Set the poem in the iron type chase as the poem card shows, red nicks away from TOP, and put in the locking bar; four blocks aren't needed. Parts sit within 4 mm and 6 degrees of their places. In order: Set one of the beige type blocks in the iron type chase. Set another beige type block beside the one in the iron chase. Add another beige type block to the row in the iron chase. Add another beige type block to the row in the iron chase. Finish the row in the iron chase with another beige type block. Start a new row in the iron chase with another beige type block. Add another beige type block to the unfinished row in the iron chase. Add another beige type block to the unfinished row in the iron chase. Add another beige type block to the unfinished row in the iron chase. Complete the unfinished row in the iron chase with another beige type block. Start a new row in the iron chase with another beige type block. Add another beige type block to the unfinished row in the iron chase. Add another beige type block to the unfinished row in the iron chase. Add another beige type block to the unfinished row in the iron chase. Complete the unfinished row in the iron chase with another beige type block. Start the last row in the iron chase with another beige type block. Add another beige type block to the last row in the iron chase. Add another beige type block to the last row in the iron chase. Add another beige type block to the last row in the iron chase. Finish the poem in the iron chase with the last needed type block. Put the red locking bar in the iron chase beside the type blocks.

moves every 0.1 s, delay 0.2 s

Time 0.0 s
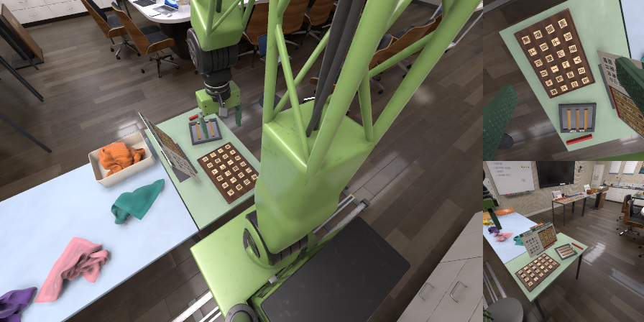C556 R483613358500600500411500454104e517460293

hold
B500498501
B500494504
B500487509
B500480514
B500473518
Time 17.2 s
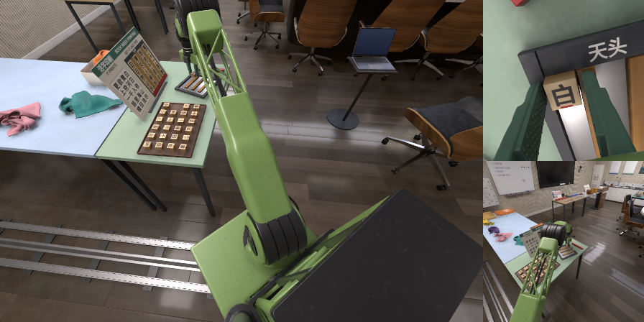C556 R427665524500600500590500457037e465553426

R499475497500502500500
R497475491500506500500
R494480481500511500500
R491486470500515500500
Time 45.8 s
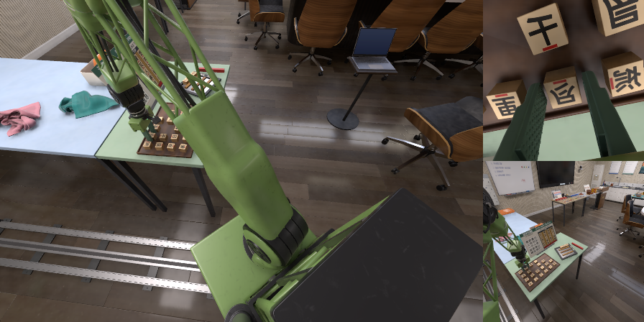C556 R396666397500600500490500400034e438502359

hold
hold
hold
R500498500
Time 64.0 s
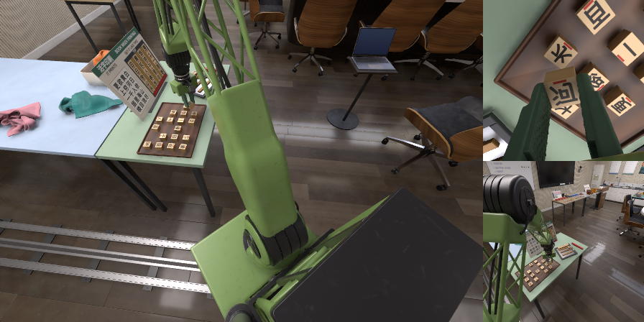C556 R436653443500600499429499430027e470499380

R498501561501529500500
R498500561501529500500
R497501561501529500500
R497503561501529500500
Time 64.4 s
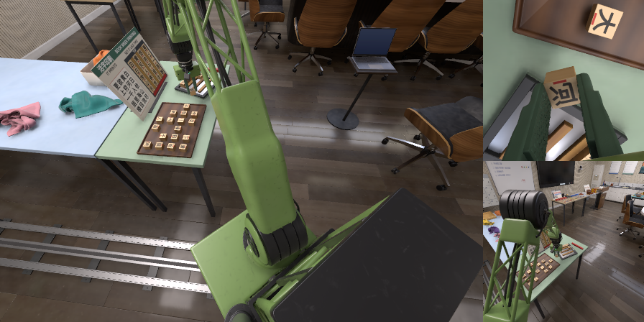C556 R435652470500600499406500467027e470510394

R498503561501529500500
R498504560501529500500
R498504555501529500500
R498506548501528500500
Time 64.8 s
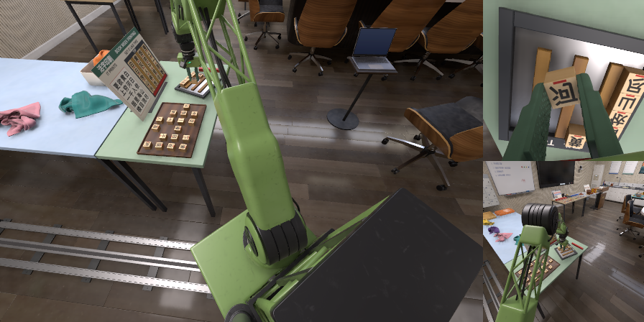C556 R435653496500600499400500509027e470524408

R498508535501522500500
R498509522501515500500
R499506510501508501500
hold
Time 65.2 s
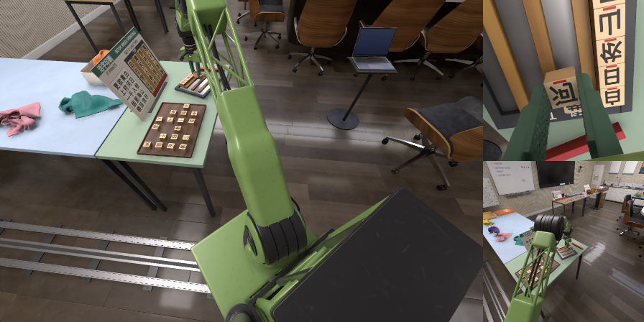C556 R434657512500600500410500543027e470536417

R501500500500500500500
R500500500
hold
hold
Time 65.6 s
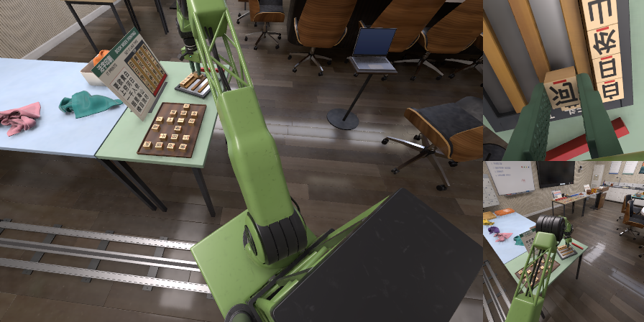C556 R434657512500600500410500544027e470537418

R500504500
R500508500
R500512500
R500513500
R500512501
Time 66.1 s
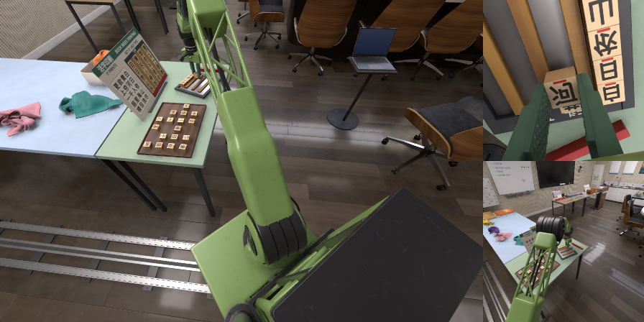C556 R434659512500600500410500543027e470539419

R500509501
R500506501
R501505501
R501503501
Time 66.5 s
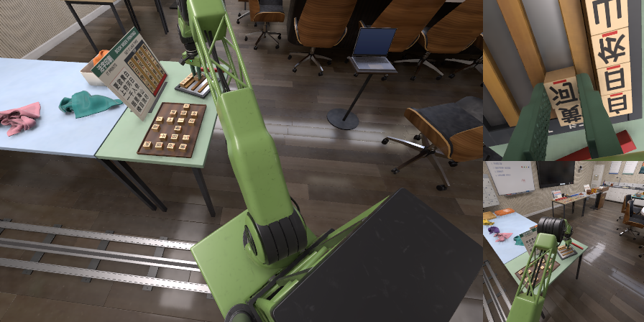C556 R434664512500600500410500543027e469541420

R501501501
R500501501
hold
hold
R500501501500500500510
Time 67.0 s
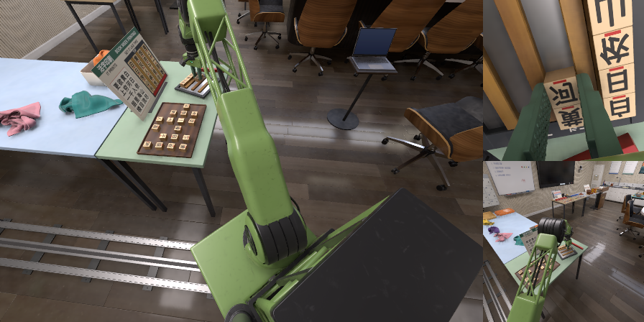C556 R434665513500600500410500543027e469541421

hold
hold
hold
R500494500
R500483500
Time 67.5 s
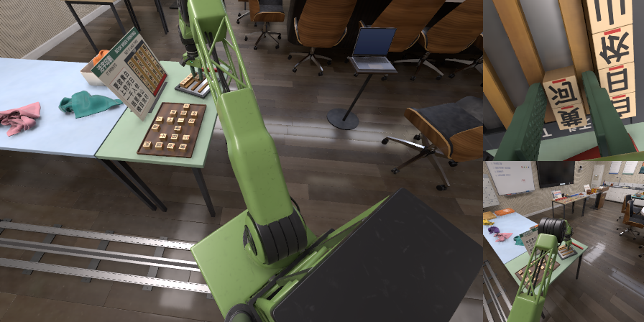C556 R434665513500600500410500543037e469542421

R499475496500497500500
R496474489500492500500
R491480478500483500500
R486487466500474500500
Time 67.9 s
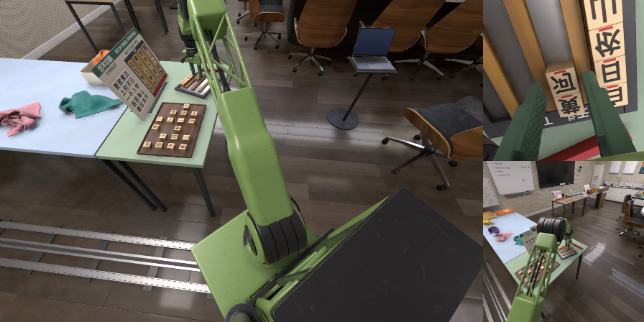C556 R434658512500600500409500541037e470536417

R482493455500468500500
R478496447500466500500
R477497442500465500500
R476498440499465500500
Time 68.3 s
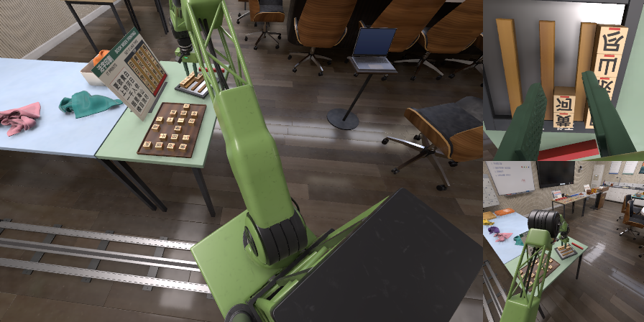C556 R428653496500600500400500502037e466524406

R477499441499466499500
R477500441499466499500
R476501441500466500500
R476501442500466500500
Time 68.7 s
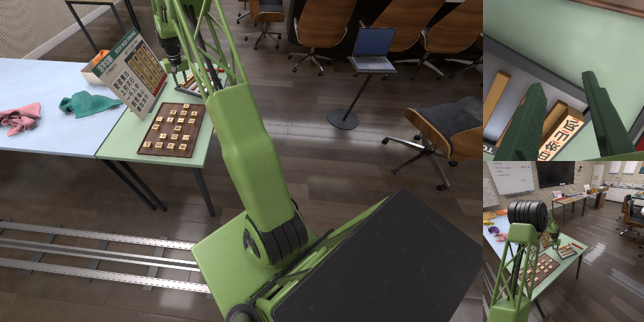C556 R416652468501600500415501447037e459513392

R477502441499466500500
R477503441499466500500
R478504444499466500500
R480504450499466500500
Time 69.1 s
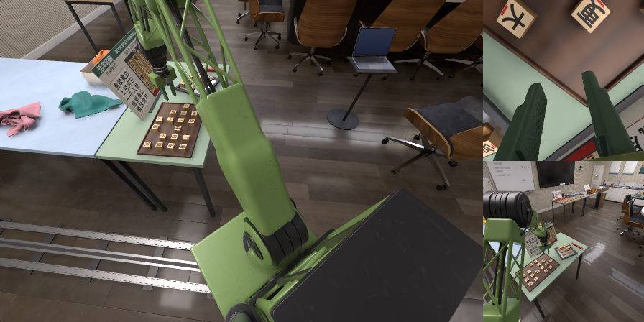C556 R406653443500600501452501412037e452506378

R484507461499471500500
R489509473500479500500
R494508485500488500500
R498504494499495500500
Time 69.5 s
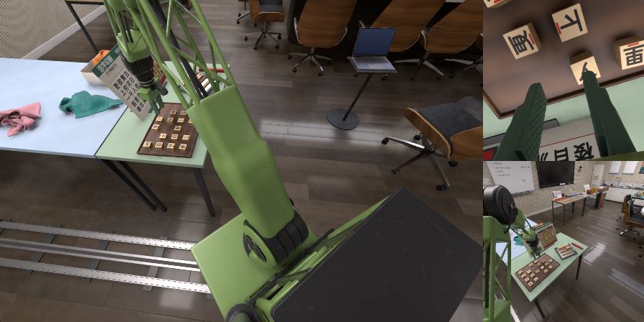C556 R399656427500600500489500401037e446503370

hold
hold
R499509500
R499517499
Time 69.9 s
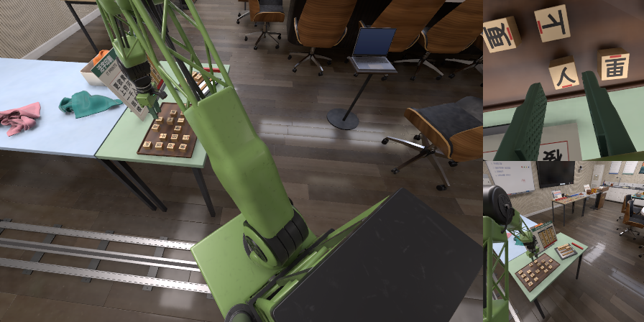C556 R398657424500600500497500400037e446503370

R499519499
R500515499
R500511500
R500507500
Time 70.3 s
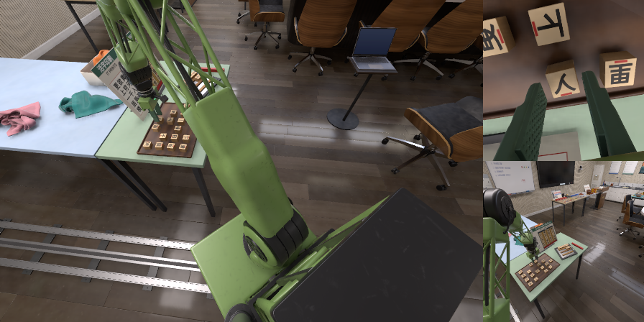C556 R398663424500600500496500400037e443507373

R501503500
hold
hold
hold
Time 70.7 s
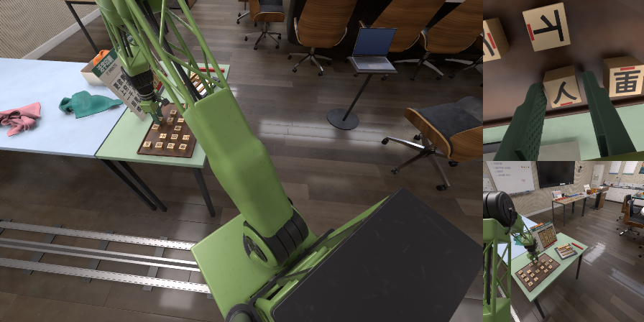C556 R398666424500600500496500400037e442508374

R500500500500500500483
hold
hold
hold
hold
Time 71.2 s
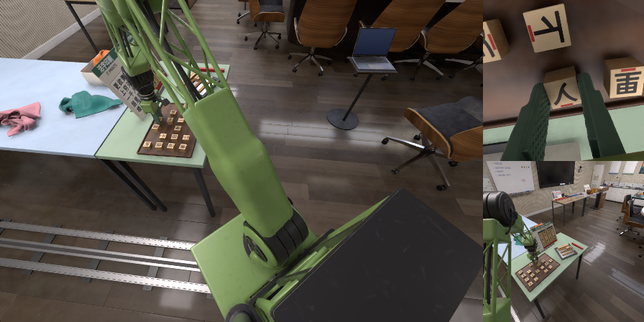C556 R398666424500600500496500400027e442508374

hold
R500494500500500500504
R500483500
R501475503500498500500
R503474508500495500500
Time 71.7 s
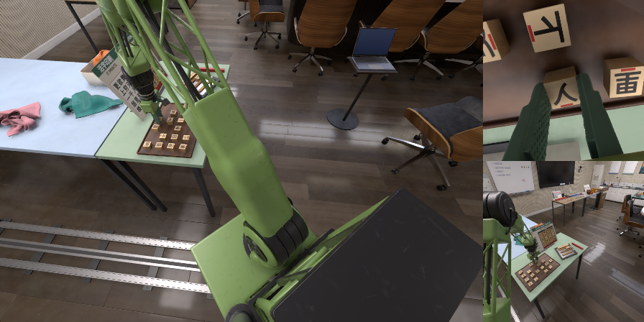C556 R398664424500600500496500400027e443507372

R507481518500490500500
R511488529500486500500
R515494538500484500500
R517496544500483500500
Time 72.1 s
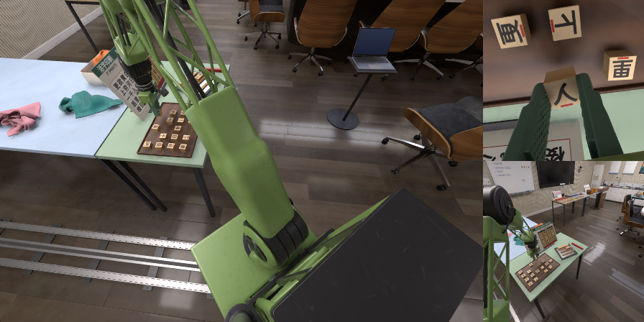C556 R401654431500600500510500401027e449504373

R519497547501483500500
R519499548501483500500
R518499547501483500500
R518499547500483500500
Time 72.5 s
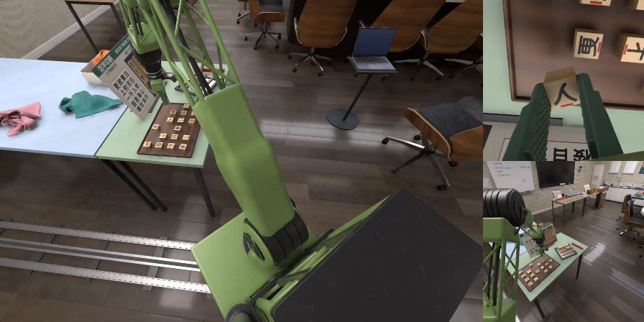C556 R408653448500600500532500405027e454508383

R519500547500483500500
R519500547500483500500
R518501546501483500500
R518502547501483500500
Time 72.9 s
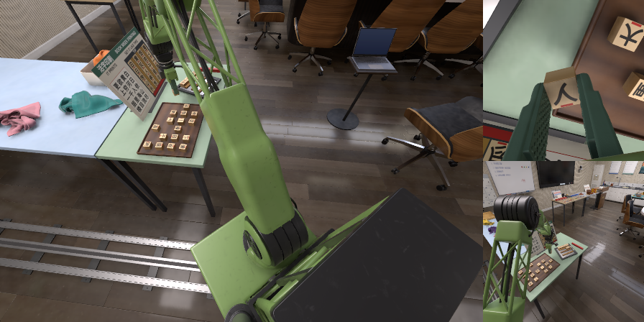C556 R417653470500600499557499418027e460515394

R519502547501483500500
R519503547500483500500
R518504545500483500500
R516505542501483500500
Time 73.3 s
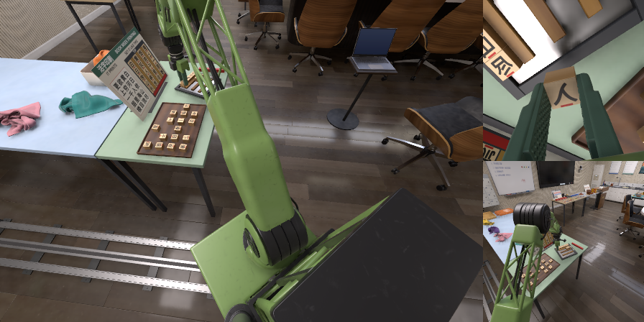C556 R424653488500600500574500433027e465524405

R513506533501485500500
R508508522501488500500
R505508513500492500500
R502504506
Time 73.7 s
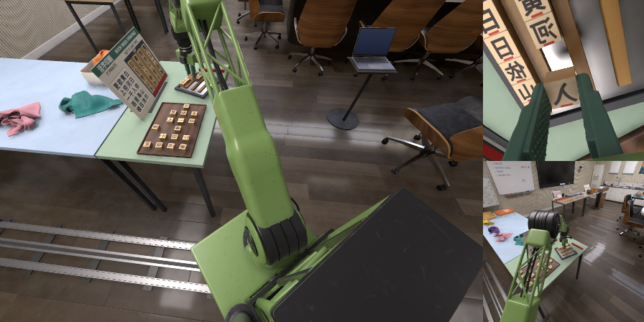C556 R430656505500600500589500454027e468532414

hold
R499500499501500500500
R500500499
hold
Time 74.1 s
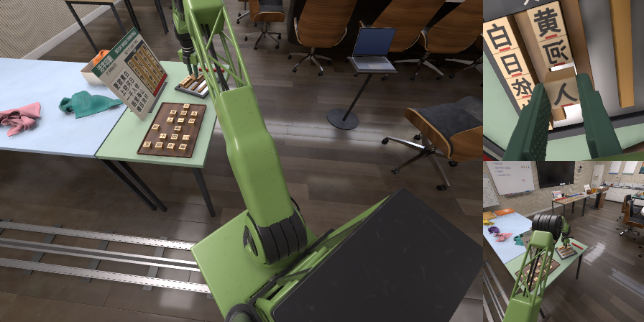C556 R431657506500600500590500457027e468534415

hold
R500503499
R500507499
R499512500
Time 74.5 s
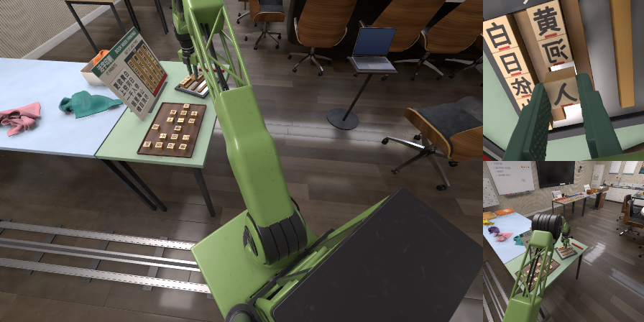C556 R431658506500600500590500457027e468533415

R500513500
R500512500
R500508501
R500506501
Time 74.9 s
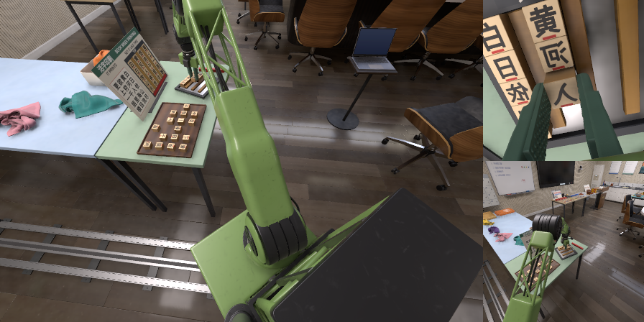C556 R431663506500600500590500457027e467536416

R501505501
R501503501
hold
R500500501
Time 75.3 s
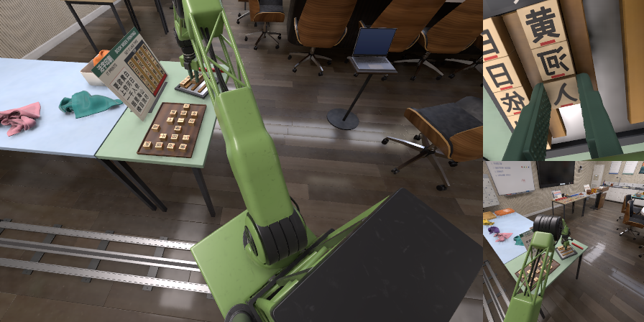C556 R431665506500600500590500457027e467537417

hold
hold
R500501500500500500510
hold
hold
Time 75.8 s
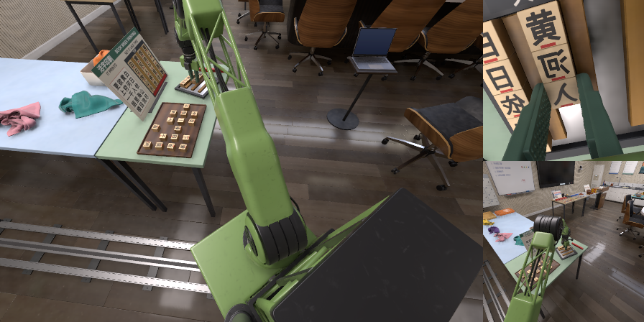C556 R431665506500600500590500456028e467537417

hold
R500498500
R500488500
R500478499
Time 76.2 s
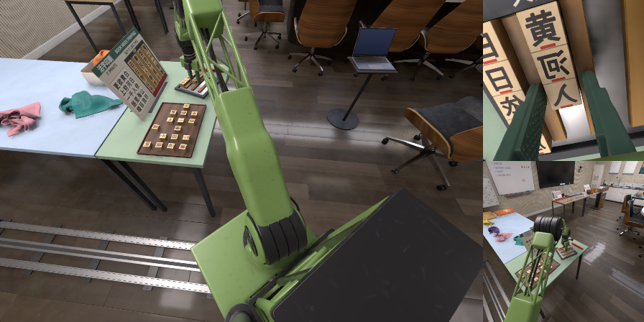C556 R431665506500600500590500456037e467537417

R500474494500504500500
R501478486499508500500
R501485473499511500500
R501492462500513500500
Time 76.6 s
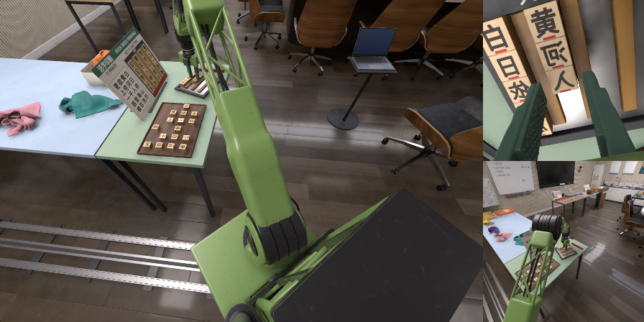C556 R431656504500600500587500451037e468531413

R501496454500514500500
R502497450500514500500
R502497447500514500500
R502497446499514500500
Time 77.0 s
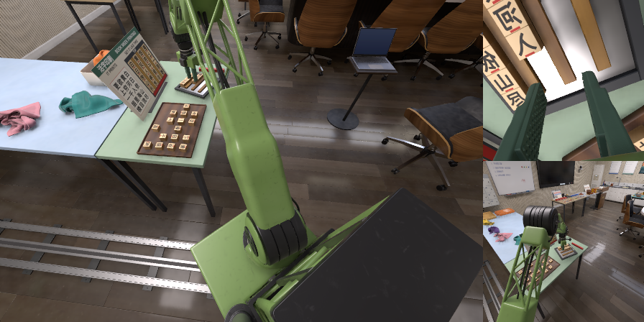C556 R432653485500600500576500435037e469518402

R502498448499514500500
R502499448499514500500
R502499447500514500500
R502499447499514500500
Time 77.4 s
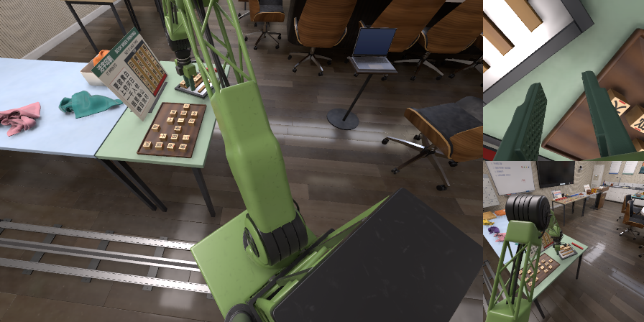C556 R432653465500600500563501422037e469507390

R501499447499514500500
R502500448499514500500
R502500448499514500500
R502501447499514499500
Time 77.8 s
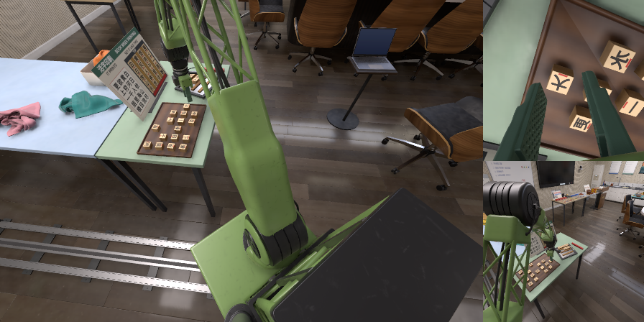C556 R433652440499600500543501410037e468498378

R502501447500514499500
R502502447500514500500
R502502448499514500500
R501503448499514500500
